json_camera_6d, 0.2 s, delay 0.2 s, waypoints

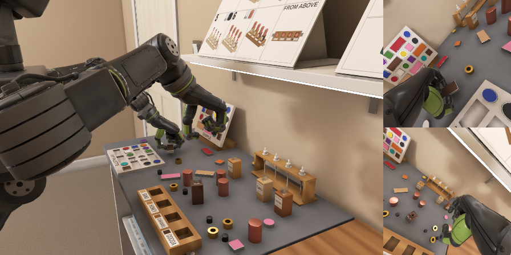R 32 26 676, 4 95 32, 90 -17 40, 18, tips 17 24 106, 17 70 108, 6 43 74, -10 40 66, -21 39 60. L -81 86 1128, 4 95 31, -100 7 -7, 11, tips 18 -28 106, 18 -65 108, 6 -44 67, -10 -40 60, -21 -39 54. Base. Camera 448, -4 -95 -31
{"right": {"position": [0.032, 0.026, 0.676], "rotation": [-0.430, -0.271, 0.861, 0.902, -0.171, 0.396], "gripper": 0.018, "thumb": [0.017, 0.024, 0.106], "index": [0.017, 0.070, 0.108], "middle": [0.006, 0.043, 0.074], "ring": [-0.010, 0.040, 0.066], "little": [-0.021, 0.039, 0.060]}, "left": {"position": [-0.081, 0.086, 1.128], "rotation": [0.085, 0.307, -0.948, -0.996, 0.065, -0.068], "gripper": 0.011, "thumb": [0.018, -0.028, 0.106], "index": [0.018, -0.065, 0.108], "middle": [0.006, -0.044, 0.067], "ring": [-0.010, -0.040, 0.060], "little": [-0.021, -0.039, 0.054]}, "base": [0.000, 0.000, 0.000]}

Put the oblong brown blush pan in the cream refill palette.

{"right": {"position": [0.032, 0.026, 0.676], "rotation": [-0.430, -0.271, 0.861, 0.902, -0.171, 0.397], "gripper": 0.018, "thumb": [0.017, 0.024, 0.106], "index": [0.017, 0.070, 0.107], "middle": [0.006, 0.043, 0.074], "ring": [-0.010, 0.040, 0.066], "little": [-0.022, 0.040, 0.059]}, "left": {"position": [-0.082, 0.084, 1.128], "rotation": [0.089, 0.306, -0.948, -0.995, 0.065, -0.073], "gripper": 0.000, "thumb": [0.019, -0.033, 0.104], "index": [0.019, -0.058, 0.105], "middle": [0.006, -0.044, 0.063], "ring": [-0.010, -0.040, 0.058], "little": [-0.021, -0.040, 0.052]}, "base": [0.000, 0.000, 0.000]}
